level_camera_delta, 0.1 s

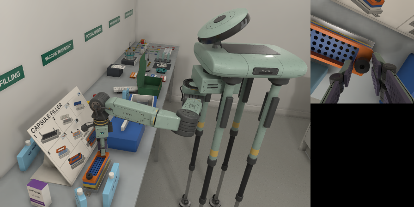R -197 730 866, 0 100 0, -24 0 97, 33. Base. Camera 820, 3 48 88, 100 -6 0

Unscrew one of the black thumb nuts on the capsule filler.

R500500500500559500500 B500500500
